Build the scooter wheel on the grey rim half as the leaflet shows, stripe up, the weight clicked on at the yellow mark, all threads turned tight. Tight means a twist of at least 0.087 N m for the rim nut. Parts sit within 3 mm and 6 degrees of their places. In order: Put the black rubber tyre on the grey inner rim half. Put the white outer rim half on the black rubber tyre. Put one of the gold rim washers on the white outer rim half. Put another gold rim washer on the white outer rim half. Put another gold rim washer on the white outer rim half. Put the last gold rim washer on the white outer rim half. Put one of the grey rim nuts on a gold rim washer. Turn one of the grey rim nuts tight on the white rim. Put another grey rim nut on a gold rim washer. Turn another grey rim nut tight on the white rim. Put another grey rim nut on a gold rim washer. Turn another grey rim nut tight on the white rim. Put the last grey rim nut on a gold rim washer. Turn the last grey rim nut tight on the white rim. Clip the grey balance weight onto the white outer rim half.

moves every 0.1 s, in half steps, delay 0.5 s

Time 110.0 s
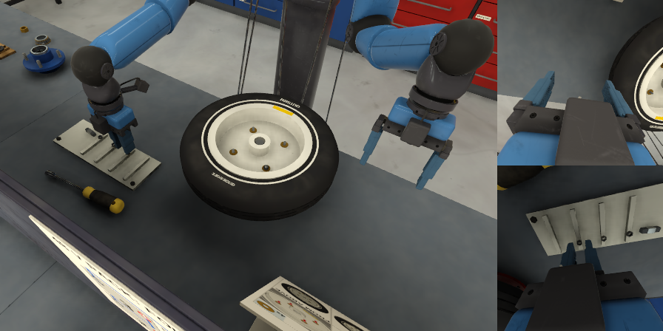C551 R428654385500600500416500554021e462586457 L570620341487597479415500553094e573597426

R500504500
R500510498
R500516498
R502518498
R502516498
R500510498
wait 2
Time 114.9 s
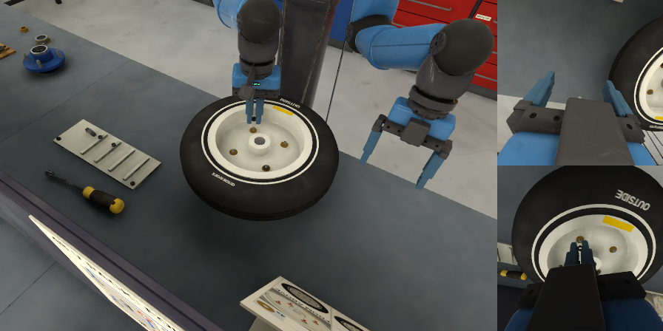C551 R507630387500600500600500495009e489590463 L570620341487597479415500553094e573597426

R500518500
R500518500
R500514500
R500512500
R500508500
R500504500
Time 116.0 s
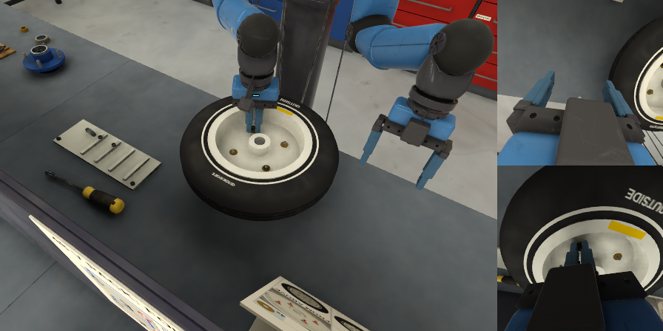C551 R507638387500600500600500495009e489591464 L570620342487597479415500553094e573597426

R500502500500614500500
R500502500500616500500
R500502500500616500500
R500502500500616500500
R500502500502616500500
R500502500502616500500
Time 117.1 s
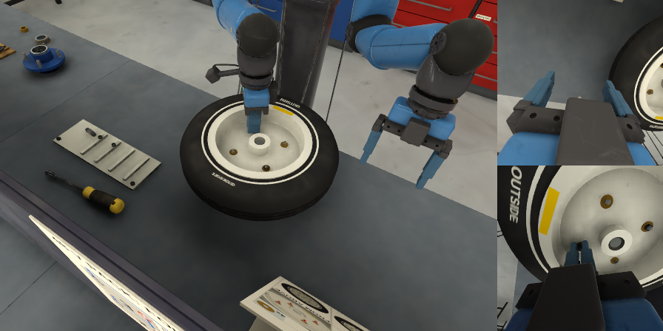C551 R507638387500600500497500400009e489591464 L570620342487597479415500553094e573597426

R500502500500616498500
R500502500500614498500
R500500500500614500500
R500500500500616500500
R500500500500616500500
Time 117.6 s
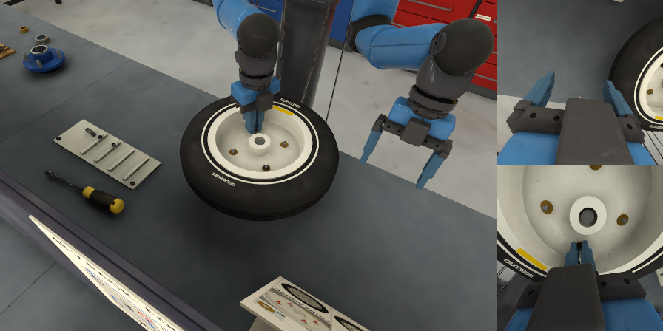C551 R507638387500600500410500456009e489591464 L570620342487597479415500553094e573597426

R500500500500616498500
R500500500500614498500
R500500500500614500500
R500500500500614500500
R500500500500614500500
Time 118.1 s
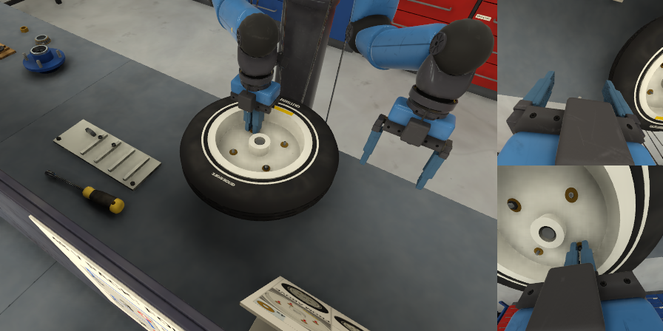C551 R507638387500600500426500568009e489591464 L570620341487597479415500553094e573597426

R500500500500614500500
R500500500500614500500
R500500500500606500500
R500500500500566500500
R500500500500524500500
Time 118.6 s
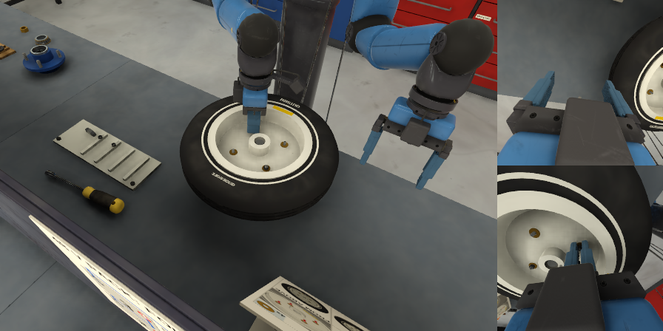C551 R507638387500600500525500597009e489591464 L570620341487597479415500553094e573597426

hold
hold
R500500500500500498510
R500500500500500498509
R500500500500500500500
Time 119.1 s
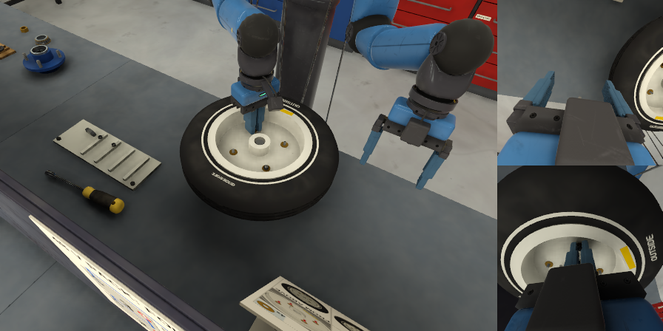C551 R507638387500600500583500555009e489591464 L570620341487597479415500553094e573597426

hold
R500500500500492500500
R500500500500452500500
R500498500500408500500
R500498502500388500500
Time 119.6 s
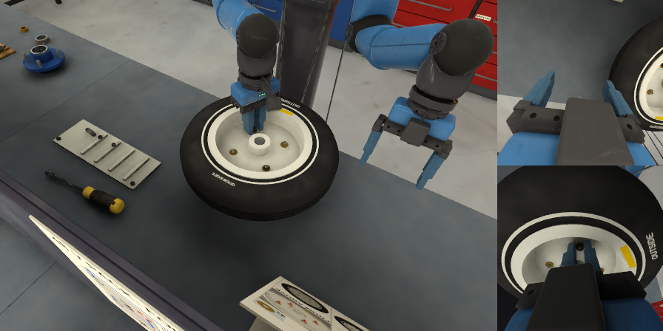C551 R507638387501600500584500555019e489591464 L570620341487597479415500553094e573597426

R500500500500386500500
R500500500500386500500
R500500500500384500500
R500500500500384500500
R500500500500386500500
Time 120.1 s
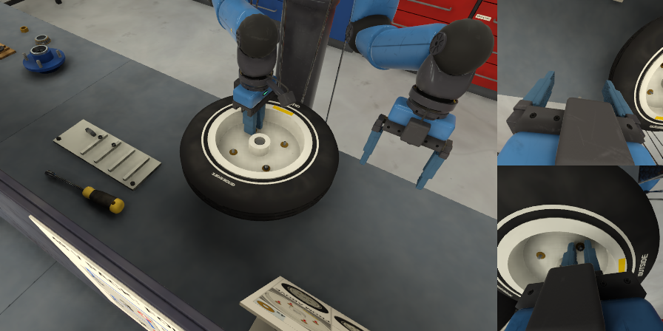C551 R507638387500600500550500587018e489591464 L570620341487597479415500553094e573597426

R500498500498386500500
R500498502500386500500
R500500502500384500500
R500500500500384500500
R500500500500386500500
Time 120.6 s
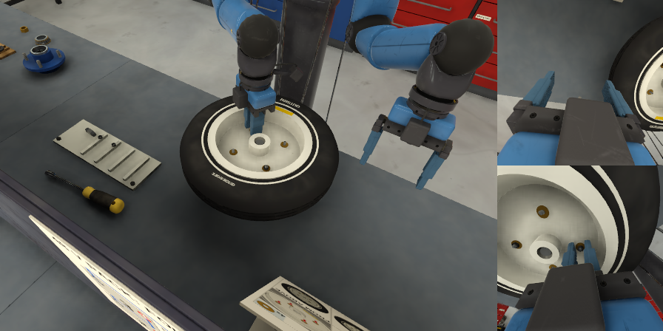C551 R507638387500600500437500578018e489591464 L570620341487597479415500553094e573597426

R500500500500386500500
R500500500500384500500
R500498500500384500500
R500498500500386500500
R500500500498386500500
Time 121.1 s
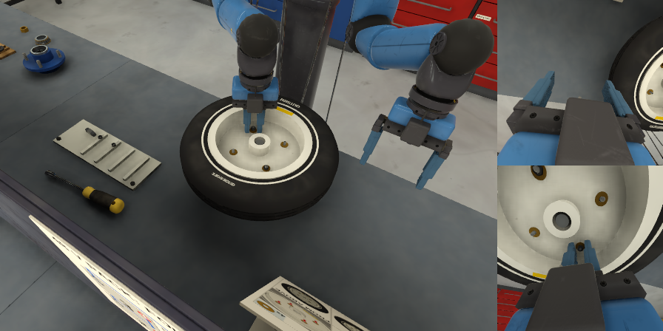C551 R507638387500600500402500481018e489591464 L570620341487597479415500553094e573597426

R500500500498386500500
R500500502500384500500
R500500502500384500500
R500500500500384500500
R500498500498386500500
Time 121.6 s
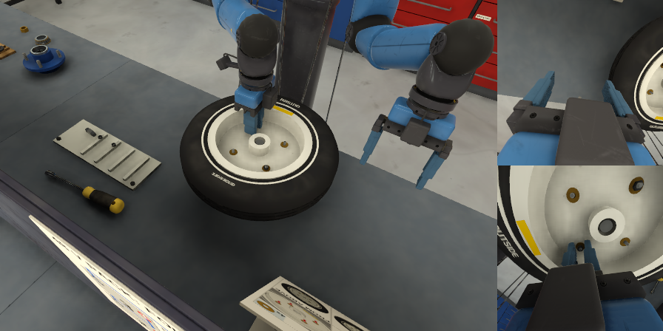C551 R507638387500600500461500408018e489591464 L570620341487597479415500553094e573597426

R500498500498394500482
R500500500500434500500
R500500500500476500500
hold
hold
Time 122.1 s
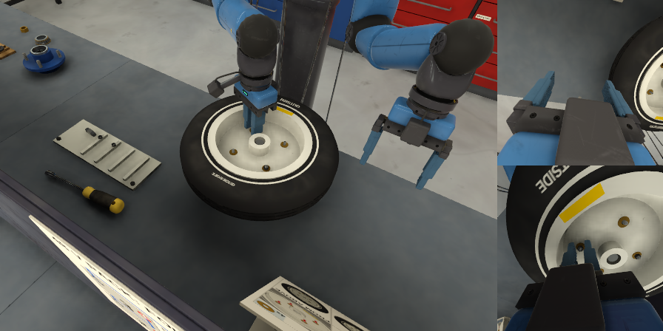C551 R507638387500600500564500424018e489591464 L570620341487597479415500553094e573597426

hold
R500500500500508500500
R500500500500550500500
R500500500500592500500
R500500500500612500500
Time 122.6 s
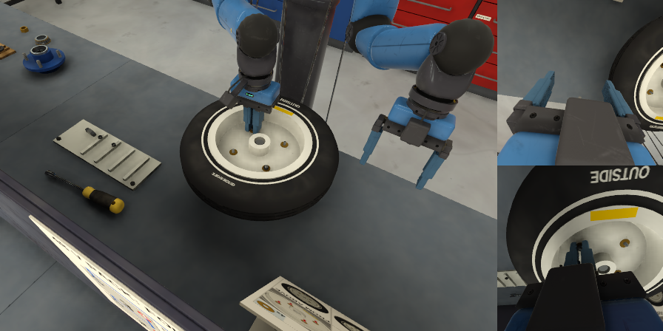C551 R507638387501600500589499455009e489591464 L570620341487597479415500553094e573597426

R500500500500614500500
R500500500502614500500
R500500500502614500500
R500500500500616500500
R500500500500616500500
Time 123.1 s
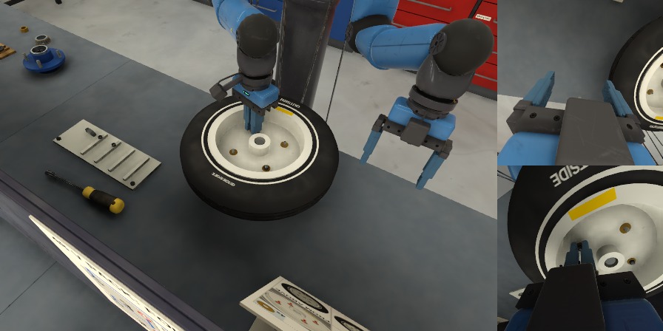C551 R507638387500600500550499414009e489591464 L570620342487597479415500553094e573597426

R500500500500614500500
R500500500500614500500
R500500500500616500500
R500500500500616500500
R500500500500614498500
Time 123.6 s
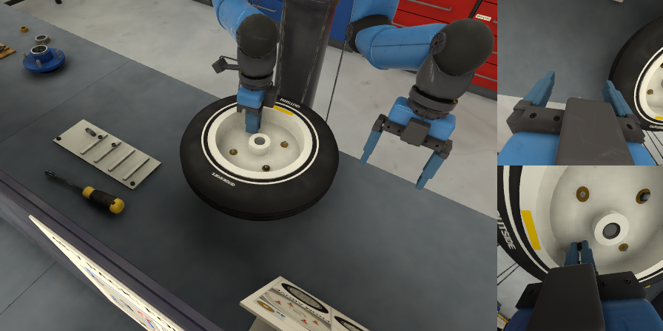C551 R507638387500600500456500410009e489591464 L570620342487597479415500553094e573597426

R500500500500614498500
R500500500500616500500
R500500500500616500500
R500500500500616500500
R500500500500614500500
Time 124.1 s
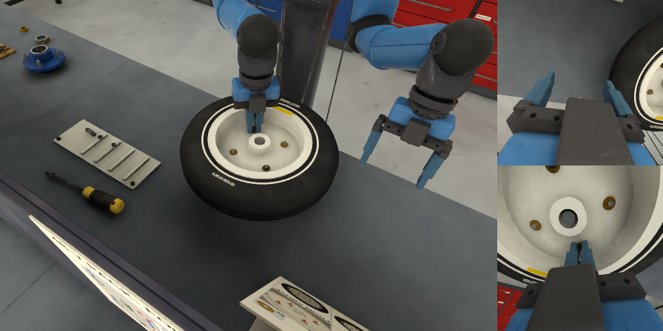C551 R507638387500600500400500497009e489591464 L570620341487597479415500553094e573597426

R500500500500614500500
R500500500500614498500
R500500500500616498500
R500500500500616500500
R500500500500614500500
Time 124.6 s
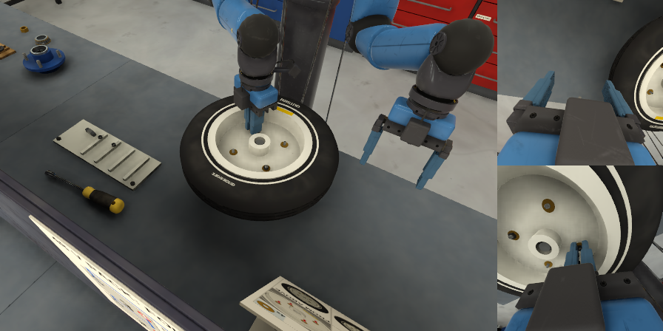C551 R507638387500600500461500592009e489591464 L570620341487597479415500553094e573597426

R500500500500606500500
R500500500500566500500
R500500500500524500500
hold
hold
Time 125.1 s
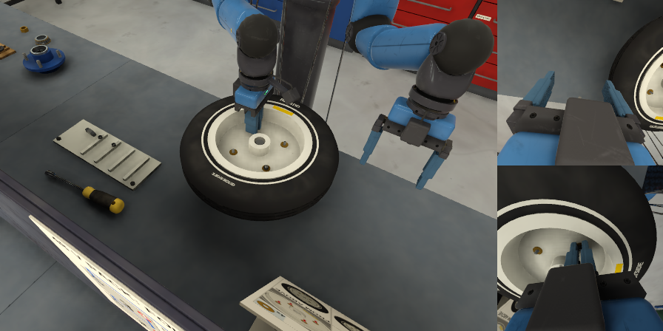C551 R507638387500600500555500583009e489591464 L570620341487597479415500553094e573597426

R500500500500500500510
R500500500500500500509
hold
hold
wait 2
R500500500500492500500
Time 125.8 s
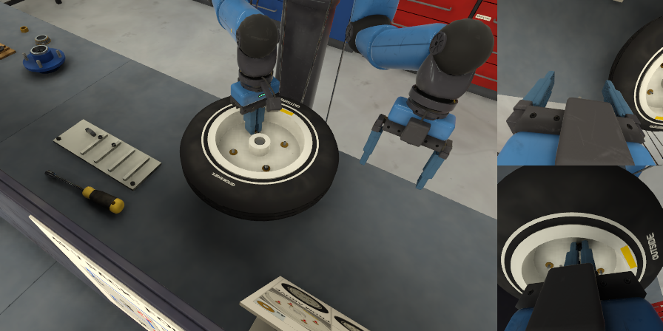C551 R507638387500600500584500554009e489591464 L570620342487597479415500553094e573597426

R500500500500450500500
R500500500500408500500
R500498502500390500500
R500498502500386500500
R500500500500384500500
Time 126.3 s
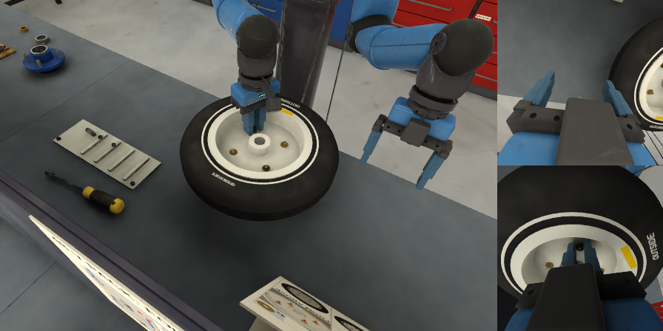C551 R507638387500600500583500555019e489591464 L570620341487597479415500553094e573597426

R500500500500384500500
R500500500498386500500
R500500500498386500500
R500500500500384500500
R500498500500384500500
